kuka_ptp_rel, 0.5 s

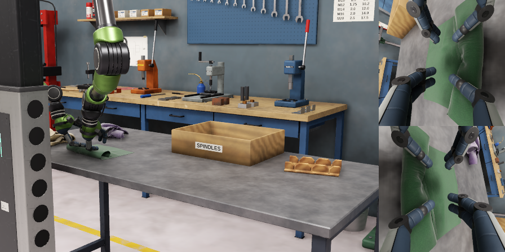R joints -60 -37 104 8 -50 45, 232 -44 47, 67 35 -65, 72 -7 69, 24, tips 0 -22 146, 12 19 146, -12 19 147. L joints -42 -37 104 18 -57 11, 241 46 48, 59 -48 -65, -72 7 -69, 24, tips 0 22 146, 12 -19 147, -12 -20 147. Torso joints 839. Base. Camera -1076 -1496 458, 79 59 -17, 60 -80 0

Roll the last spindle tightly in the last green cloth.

R: PTP_REL {A1 0.45, A2 -0.62, A3 1.76, A4 0.45, A5 -1.33, A6 -0.44}
R: GRIP(40.8)
R: SET_thumb({thumb_x 0.0, thumb_y -8.3, thumb_z -1.3})
R: SET_index({index_x 0.0, index_y 7.7, index_z -0.1})
R: SET_middle({middle_x 0.0, middle_y 7.7, middle_z -0.1})
L: PTP_REL {A1 0.38, A2 -0.59, A3 1.82, A4 0.01, A5 -1.61, A6 0.07}
L: GRIP(42.4)
L: SET_thumb({thumb_x 0.0, thumb_y 9.5, thumb_z -0.7})
L: SET_index({index_x 0.0, index_y -8.1, index_z 0.0})
L: SET_middle({middle_x 0.0, middle_y -8.1, middle_z 0.0})
